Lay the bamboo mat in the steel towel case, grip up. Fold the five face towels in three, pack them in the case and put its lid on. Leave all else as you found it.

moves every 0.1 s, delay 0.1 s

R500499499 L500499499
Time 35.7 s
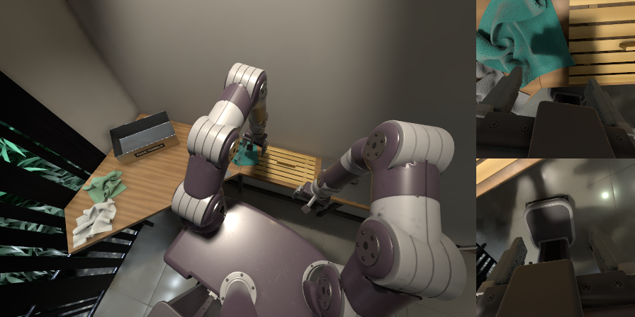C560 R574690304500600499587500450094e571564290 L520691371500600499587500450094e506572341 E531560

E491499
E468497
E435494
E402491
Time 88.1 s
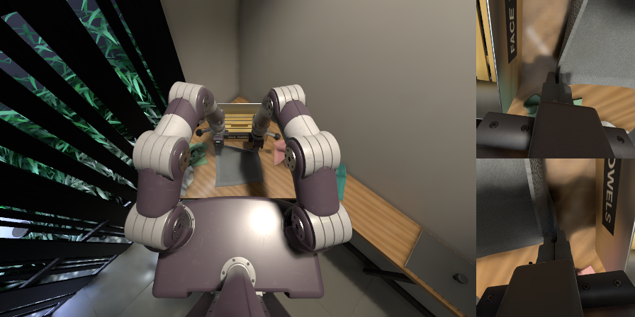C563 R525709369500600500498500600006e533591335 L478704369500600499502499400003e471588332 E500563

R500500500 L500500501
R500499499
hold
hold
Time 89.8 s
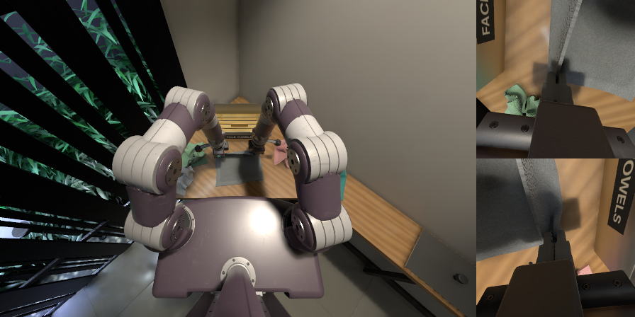C564 R524708363498598517488482598006e532586330 L478703355498598517512518402003e473581321 E500563

R500502488506500501500 L500508481507500500500
R501504489506500500500 L499510483506500500500
R501505490506500500500e504510480 L499511485505500501500e497515476
R501504491505500500500e500503493 L499511487505500501500e502510488
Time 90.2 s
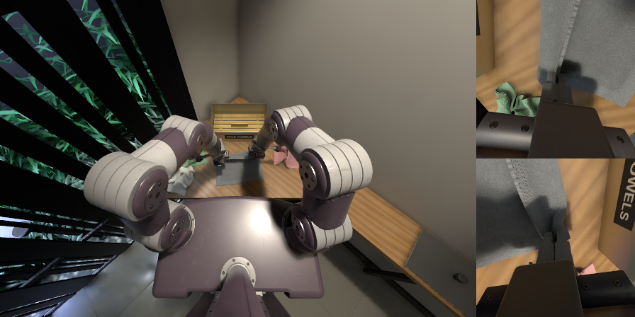C563 R525710360497596527489473596006e535591318 L478707349497596527512527404003e471588306 E500563

R499505491504500501500 L500510490505500501500e504506497
R499506491505500501500e500505494 L500510491504500500500e505506500
R499504492505500501500 L500508492503500500500e504505501
R497502494 L500505494503500500500e503504501
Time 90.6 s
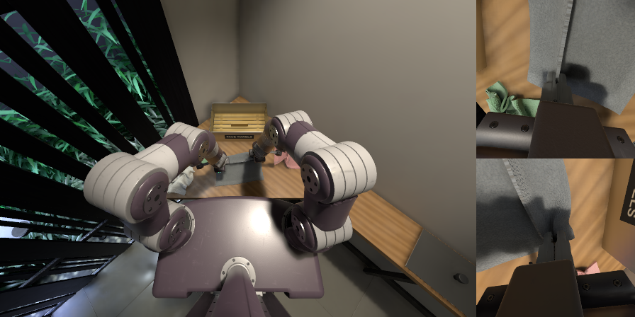C563 R525711358497595532489468594006e535592314 L479711345496595532511533406003e472592303 E500563

R498502496502500501500
hold
hold
hold
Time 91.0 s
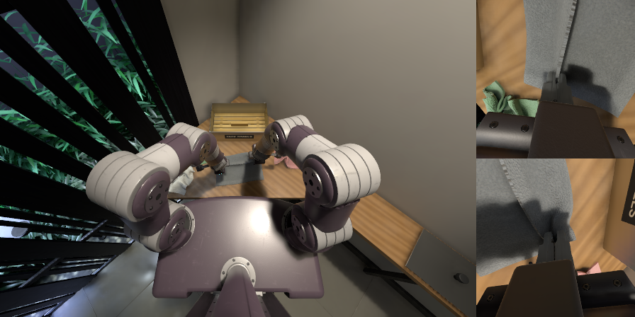C563 R524711357496594534489465593006e535593312 L479712344496594534511534407003e473592303 E500563

hold
R500499499500500500520 L501499499500500500521
hold
hold
hold
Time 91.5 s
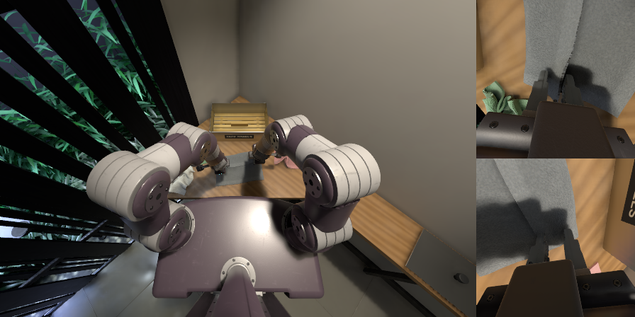C563 R524711357496594534489466593026e535593312 L479712344496594534511534407024e473592303 E500563

hold
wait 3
R500494498498500500500 L500495499499500500500
R501489497497500500503 L500489498497500499505
R501484494495500499500 L500484495495500499500
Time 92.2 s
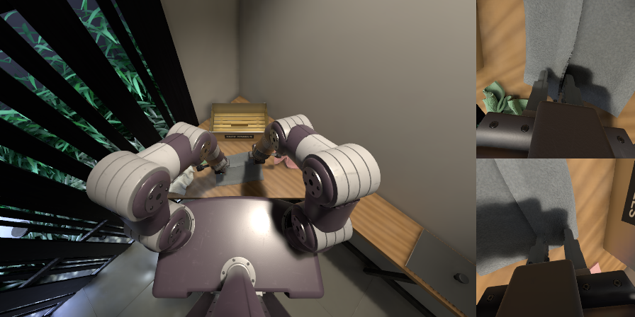C563 R524711357496594533489466594026e535592312 L479711344496594533511534407024e473591304 E500563

R501483490493500499505 L500482492493500499505
R502485486492500499500 L500485489492500500500
R503490483492500499506 L500489487492500500505
R504493477492500499500 L499493482492500499500
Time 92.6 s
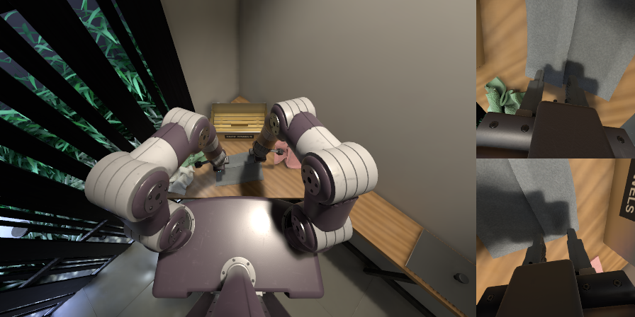C563 R525704354497597525488475596034e534583317 L479705342497597525511525404034e474582308 E500563

R504495472491500499505 L498494478491500499506
R503496470491500500500 L498495476491500499500
R503499469492500500500 L499498476492500499500
R504502471493500499500 L500502477493500500500
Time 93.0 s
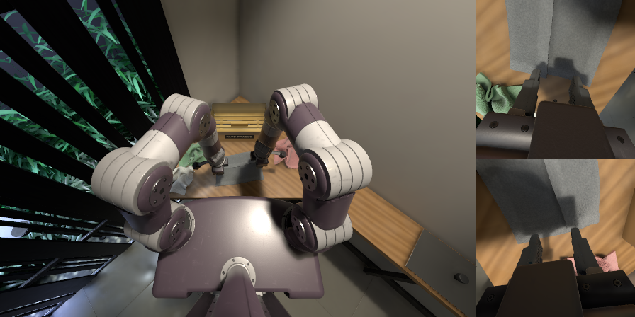C563 R527702343498599513488487598045e533577320 L479702334499599513512513402045e474577311 E500563

R503505473494500499504 L500505478494500500504
R503509475495500499500 L500509479495500500500
R502512476495500500500 L501511481495500499500
R502511480496500500500 L501511484496500499500
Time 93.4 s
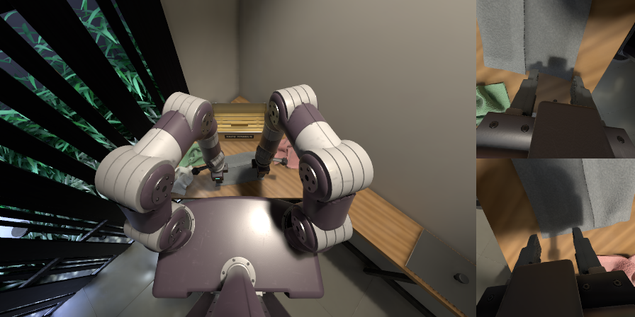C563 R528704332500600504488496599049e532578319 L479704325499600504512505401049e476578312 E500563

R501509485 L501509488
R501505492499500500500 L500505493499500500500
L500501497
R500500499
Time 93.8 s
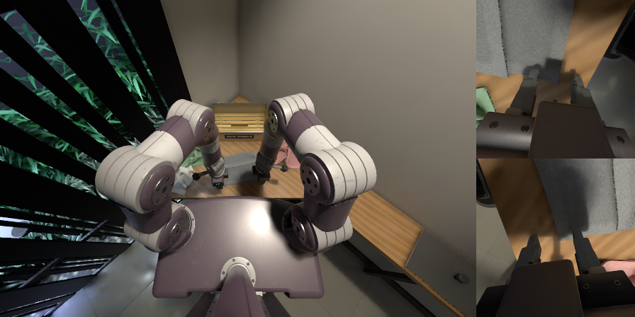C563 R529708326500600501488499599049e532581317 L479708320500600501512501401049e476581311 E500563

hold
L500500499
R500501499 L500502499
R500505500 L500505499
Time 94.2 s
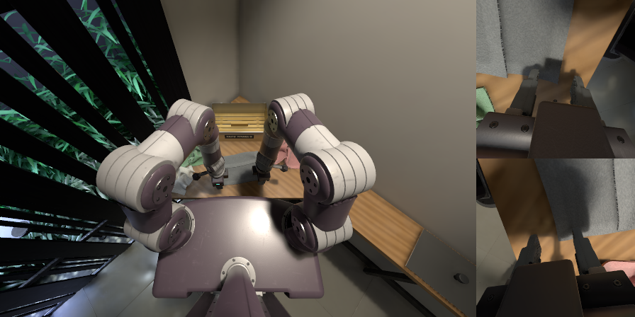C563 R529708326500600500488500599049e532581317 L479708320500600500512500401049e476581311 E500563

R501509501 L499509499
R501511502 L499511499
R500512502 L499512499
R500512502 L499512499
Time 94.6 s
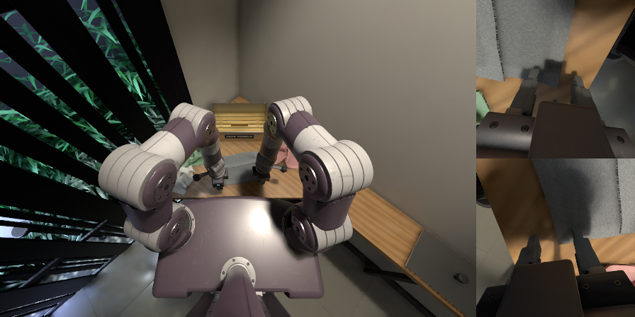C563 R529712327500600500488500599049e532585318 L479712320500600500512500401049e476585311 E500563

R500509501 L498510499
R500506501 L499507499
R500503500
L500501499
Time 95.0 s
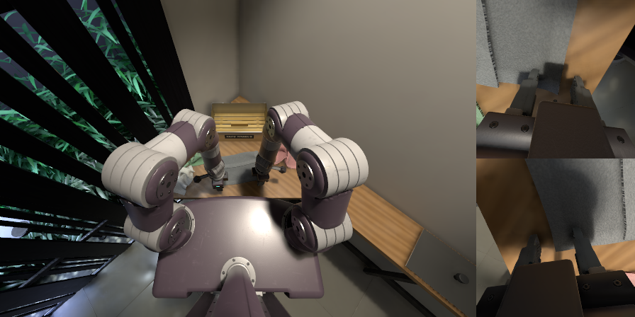C563 R529716328500600500488500599049e532589319 L479716320500600500512500401049e476590311 E500563

hold
hold
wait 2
R500501500
L500501499
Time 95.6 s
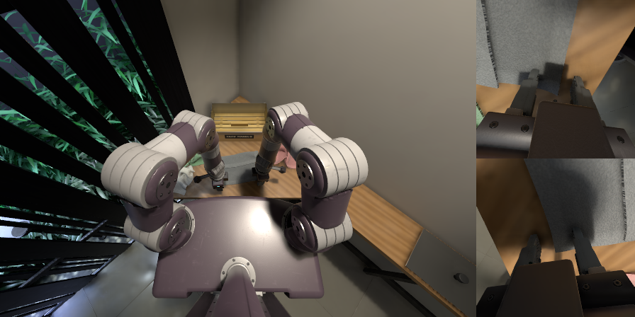C563 R529716328500600500488500599049e532590319 L479716320500600501512501401049e475590311 E500563

R500501500
hold
R501501499
hold
hold
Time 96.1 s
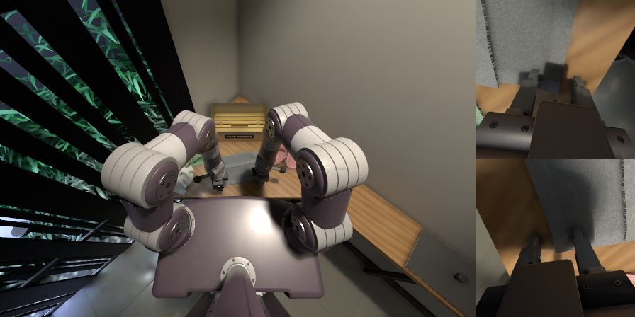C563 R529716328500600501488499599049e533590319 L479716320500600501512501401049e476590311 E500563

R500501499500500500493 L500501499499500500493
hold
hold
hold
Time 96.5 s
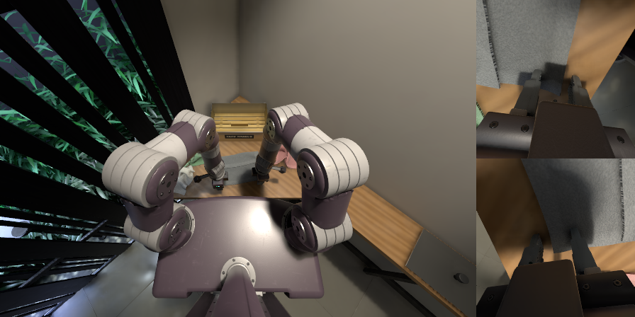C563 R529716328500600501488499599042e533590318 L479716320500600501512501401042e476590311 E500563

R500501498499500500491 L500501498500500500491
hold
hold
hold
